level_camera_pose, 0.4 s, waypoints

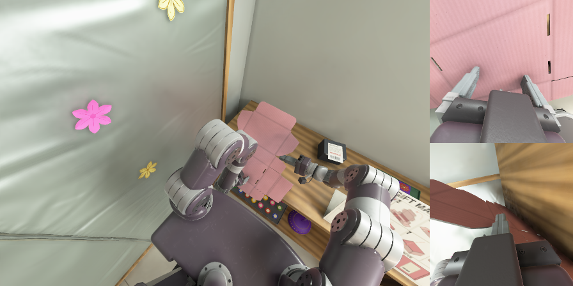R 348 728 398, -71 30 63, 23 95 -18, 0. L 154 845 381, 53 58 62, 48 40 -78, 94. Base. Head 39 56. Camera 1626, 0 83 56, 100 0 0
R587682350429530563523595482000 L539711345553558562548540422094 B500500500 E500500

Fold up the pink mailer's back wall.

R580680353416524548511595471000 L540713347551560561548539421094
